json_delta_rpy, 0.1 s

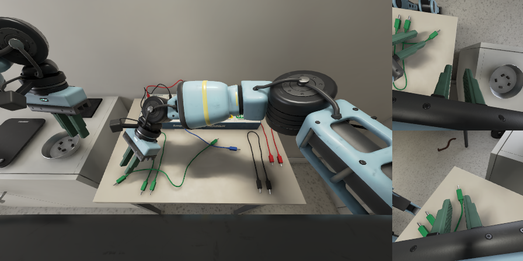R 360 214 858, -50 56 -66, 74 68 1, 22. L 415 321 961, -28 3 -96, 11 99 0, 22. Base. Head 0 54. Camera 199 1 1266, 59 0 -81, 0 -100 0

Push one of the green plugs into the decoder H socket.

{"right": {"position": {"x": -0.5, "y": 0.8, "z": -0.9}}}
